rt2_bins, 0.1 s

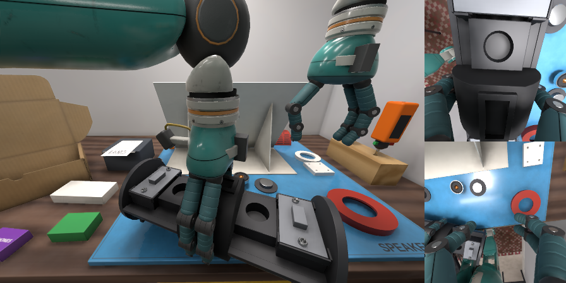R 415 -254 986, -1 0 -100, -23 -97 0, 66, tips 0 -42 145, 12 41 147, -12 41 147. L 367 -48 886, 0 -2 -100, 86 -51 1, 104, tips 0 61 146, 12 -59 147, -12 -59 147. Base. Head -9 23. Camera 200 -15 1077, 91 -15 -39, -16 -99 0

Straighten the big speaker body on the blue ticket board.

0 128 128 128 128 128 128 122 128 128 128 128 128 128 128 128 128 133 124 128 127 128 143 76 128 128 128 128 128 128 128 128 128 128 128 128 128 128
